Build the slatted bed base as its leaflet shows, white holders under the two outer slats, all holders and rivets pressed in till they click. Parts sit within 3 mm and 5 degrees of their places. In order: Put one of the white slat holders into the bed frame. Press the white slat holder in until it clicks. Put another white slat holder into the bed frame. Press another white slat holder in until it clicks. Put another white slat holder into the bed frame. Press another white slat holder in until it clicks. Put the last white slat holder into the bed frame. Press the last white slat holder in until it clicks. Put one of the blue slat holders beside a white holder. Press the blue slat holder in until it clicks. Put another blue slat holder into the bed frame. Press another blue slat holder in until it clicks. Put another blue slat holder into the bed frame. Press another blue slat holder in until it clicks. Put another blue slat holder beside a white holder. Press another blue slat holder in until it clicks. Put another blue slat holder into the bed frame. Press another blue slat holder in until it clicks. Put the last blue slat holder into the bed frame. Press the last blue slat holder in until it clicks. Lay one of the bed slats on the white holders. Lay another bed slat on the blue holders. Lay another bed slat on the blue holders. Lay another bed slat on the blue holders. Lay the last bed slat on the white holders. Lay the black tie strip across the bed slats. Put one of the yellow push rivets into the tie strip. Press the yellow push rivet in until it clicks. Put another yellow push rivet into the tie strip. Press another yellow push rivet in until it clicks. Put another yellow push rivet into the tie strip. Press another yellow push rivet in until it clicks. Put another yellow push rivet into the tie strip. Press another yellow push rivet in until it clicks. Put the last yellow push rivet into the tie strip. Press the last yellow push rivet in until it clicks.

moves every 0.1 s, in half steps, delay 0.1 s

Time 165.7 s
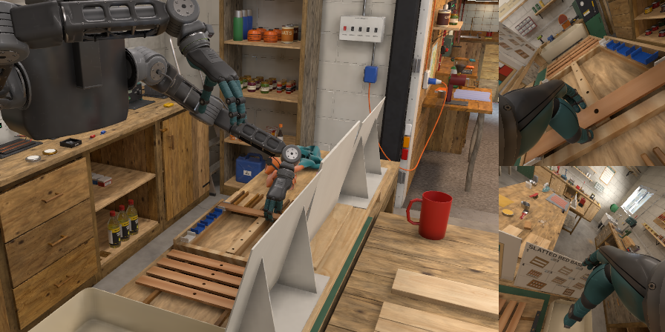C521 R484570510500600501575500434096t515488623i521606624m504606625r487607622e380530494 L524702655496600500541501591045t516483625i524423625m507423626r490460564e462617696

L499466497t500498500i500501500m499501500
L496462491t499499500e496476523
L491468479e494478519
L484480464498500499500
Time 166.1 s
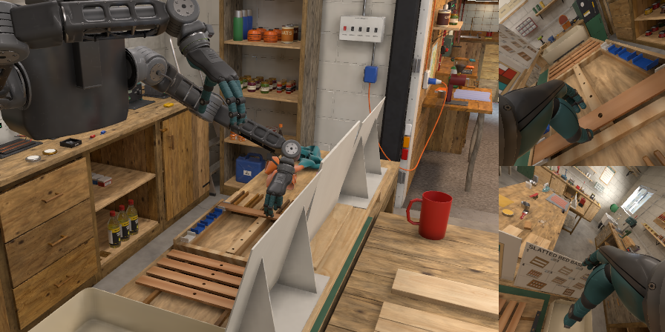C521 R484570510500600501575500434096t515488623i521606624m504606625r487607622e380530494 L524696655496600500541501591044t515482625i524424625m506424626r490460566e462614700

L475492445
L465500426
L461498410
L458498402498498499500
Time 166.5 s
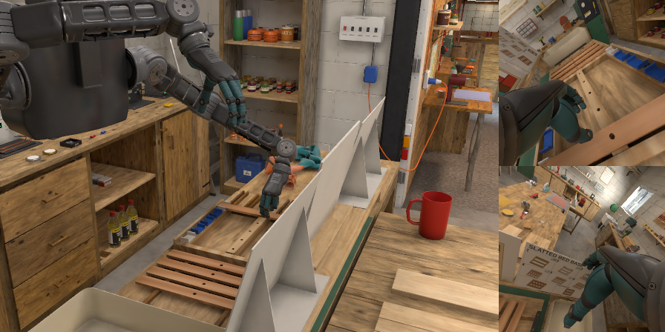C521 R484570510500600501575500434096t515488623i521606624m504606625r487607622e380530494 L519694644497600500541501591043t515482625i524424625m506424626r490460566e460614701

L455500400
L455502400
L456500398
L456498398
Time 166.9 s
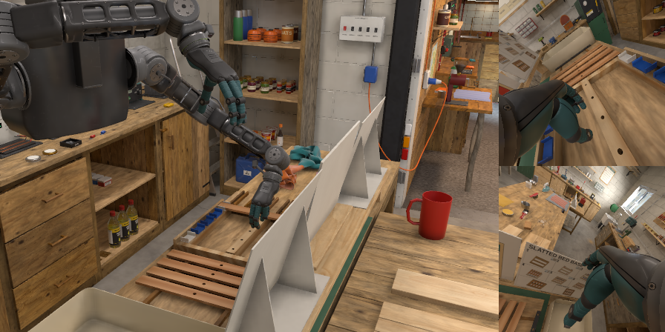C521 R484570510500600501575500434096t515488623i521606624m504606625r487607622e380529494 L510694624497600500540501592043t515482625i524424625m506424626r490460566e459618698

L455500400497500501500
L457500401
L455500400498500499500
L455498400
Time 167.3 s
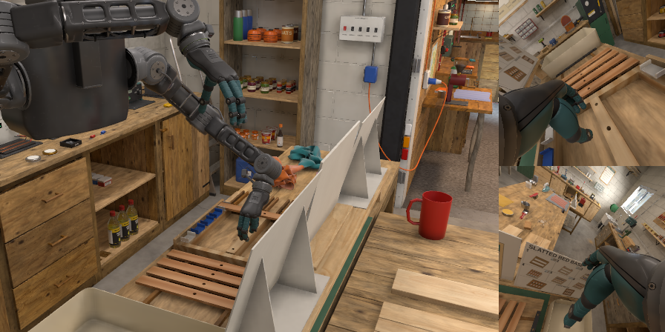C521 R484570510500600501575500434096t515488623i521606624m504606625r487607622e380529494 L501694603497600499540502592043t515482625i524424625m506424626r490460566e460624690

L455500400498498499500
L455500400
L455500400498500499500
L455500400498500499500
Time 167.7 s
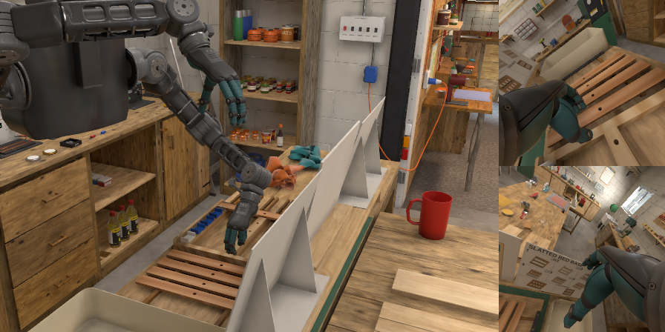C521 R484570510500600501575500434096t515488623i521606624m504606625r487607622e380529494 L491694582498600498539502592043t515482625i524424625m506424626r490460566e460632679

L455500400
L454500401
L457498403498500499500
L461500410
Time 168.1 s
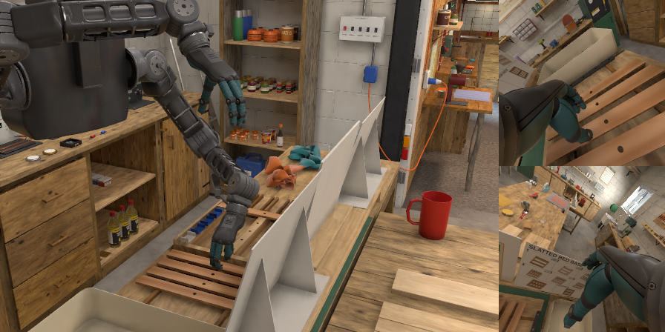C521 R484570510500600501575500434096t515488623i521606624m504606625r487607622e380529494 L482694561498600498539503592043t515482625i524424625m506424626r490460566e460638665

L464500421
L470504438498500499500
L479510452
L485524469
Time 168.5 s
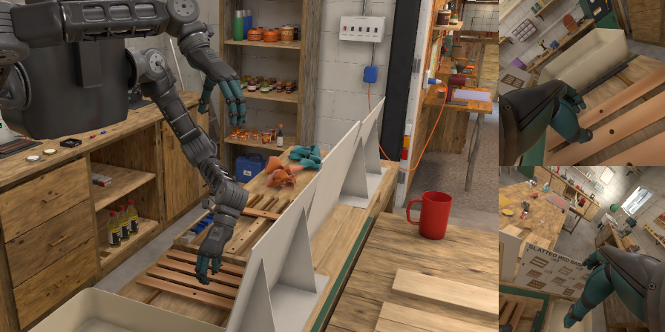C521 R484570509500600501575500434096t515488623i521606624m504606625r487607622e380529494 L475694544499600497539503592043t515482625i524424625m506424626r490460566e458641651

L490534481
L495534493
L498526499
L502514501
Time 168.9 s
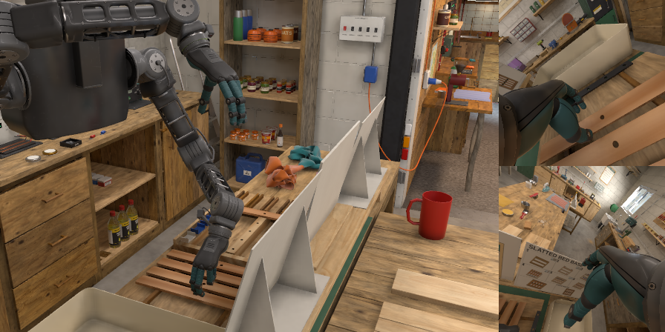C521 R484570510500600501575500434096t515488623i521606624m504606625r487607622e380529494 L472700540499600497539503592043t515482625i524424625m506424626r490460566e456642646

hold
L500500500
hold
hold
hold
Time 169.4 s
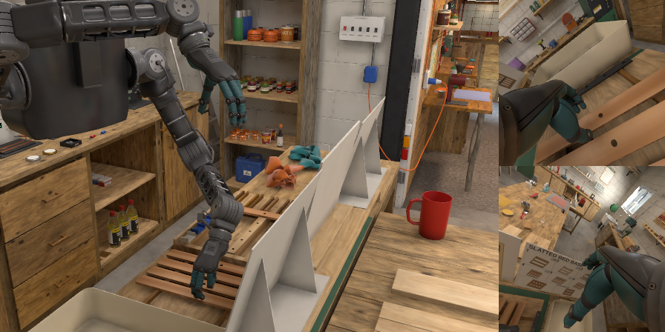C521 R484570510500600501575500434096t515488623i521606624m504606625r487607622e380529494 L472702540499600497539504592043t515482625i524424625m506424626r490460566e456642646

hold
L500508500
L500516500
L498518499
L498516499
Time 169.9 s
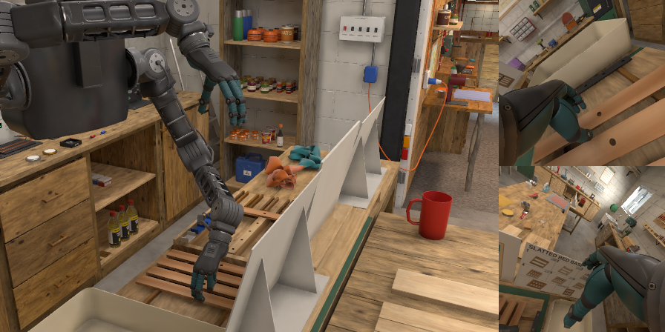C521 R484570510500600501575500434096t515488623i521606624m504606625r487607622e380529494 L472704540499600497539504592043t515482625i524424625m506424626r490460566e456643646

L498514499
L500514500
L500512500
L500508500
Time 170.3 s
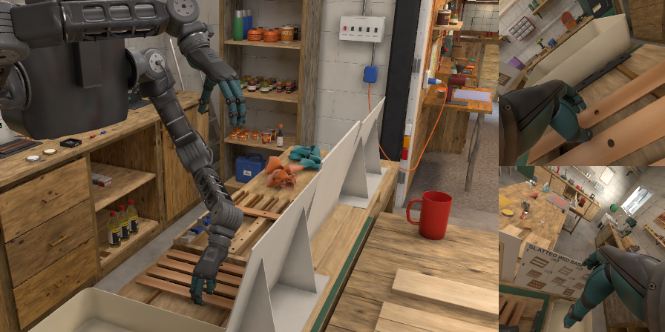C521 R484570510500600501575500434096t515488623i521606624m504606625r487607622e380529494 L472707539499600497539504592043t515482625i524424625m506424626r490460566e455643645

L500504500t500501500
hold
Lt500495500i500505500m500505500
hold
Lt500495500i500505500m500506500
